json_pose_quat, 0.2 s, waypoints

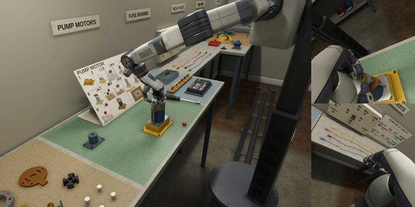R 305 -470 496, 0 0 -100, 100 0 0, 96, tips 15 -12 123, 21 106 124, 4 106 125, -13 107 122, -28 104 102. L 321 555 148, 0 0 -100, 88 48 0, 10, tips 18 -29 106, 18 -65 108, 6 -43 74, -10 -41 65, -22 -39 59. Camera -264 1165 608, 60 -64 -48, -73 -69 0
{"right": {"position": [0.305, -0.470, 0.496], "rotation": [0.000, -0.707, -0.707, 0.000], "gripper": 0.096, "thumb": [0.015, -0.012, 0.123], "index": [0.021, 0.106, 0.124], "middle": [0.004, 0.106, 0.125], "ring": [-0.013, 0.107, 0.122], "little": [-0.028, 0.104, 0.102]}, "left": {"position": [0.321, 0.555, 0.148], "rotation": [0.000, -0.509, -0.861, -0.002], "gripper": 0.010, "thumb": [0.018, -0.029, 0.106], "index": [0.018, -0.065, 0.108], "middle": [0.006, -0.043, 0.074], "ring": [-0.010, -0.041, 0.065], "little": [-0.022, -0.039, 0.059]}}

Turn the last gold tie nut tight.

{"left": {"position": [0.322, 0.557, 0.148], "rotation": [0.001, -0.285, -0.958, -0.002], "index": [0.018, -0.065, 0.107], "middle": [0.007, -0.043, 0.074], "ring": [-0.010, -0.041, 0.066], "little": [-0.021, -0.039, 0.058]}}
